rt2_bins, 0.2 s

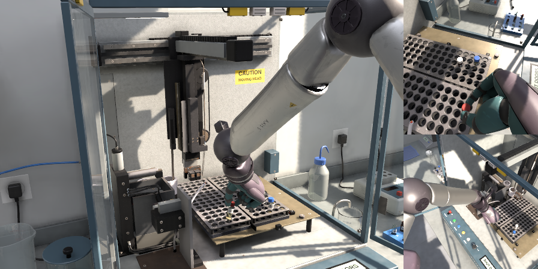R 478 477 79, 20 52 -83, 71 -66 -24, 3, tips 15 35 124, 16 60 125, 7 45 63, -10 42 56, -22 42 51. Camera -308 236 496, 89 36 -28, 37 -93 -3

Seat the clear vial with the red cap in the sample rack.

0 128 128 128 128 128 128 254 128 128 128 128 128 128 128 128 128 128 128 128 128 128 128
